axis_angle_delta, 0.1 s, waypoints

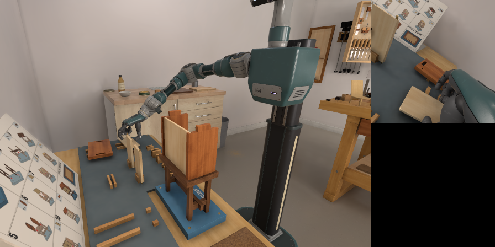R 576 -370 34, 28 16 -95, 95 8 30, 37, tips 15 11 113, 15 83 115, 6 43 75, -10 40 67, -22 39 59. Base. Camera 788 511 418, -49 -81 -32, -86 52 2

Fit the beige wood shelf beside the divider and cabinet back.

position: 0.0 -0.1 0.1; rotation: -0.53 0.78 0.33 0.1; gripper: 3.8; thumb: 0.0 0.0 0.0; index: 0.0 0.0 -0.1; middle: 0.0 0.0 0.0; ring: 0.0 0.0 0.0; little: 0.0 0.0 0.0
base: 0.1 0.0 -0.1
